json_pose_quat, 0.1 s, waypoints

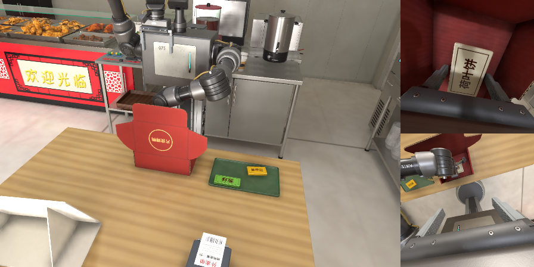R 317 -12 488, 0 0 -100, 0 -100 0, 110. L 426 60 36, 0 0 -100, -100 -5 0, 85. Base. Camera 1421 447 836, -82 -19 -54, -25 97 4
{"right": {"position": [0.317, -0.012, 0.488], "rotation": [0.000, 1.000, 0.000, 0.000], "gripper": 0.110}, "left": {"position": [0.426, 0.060, 0.036], "rotation": [0.000, -0.724, 0.690, 0.003], "gripper": 0.085}, "base": [0.000, 0.000, 0.000]}

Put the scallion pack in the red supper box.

{"left": {"position": [0.425, 0.067, 0.093], "rotation": [0.000, -0.724, 0.690, 0.002]}}
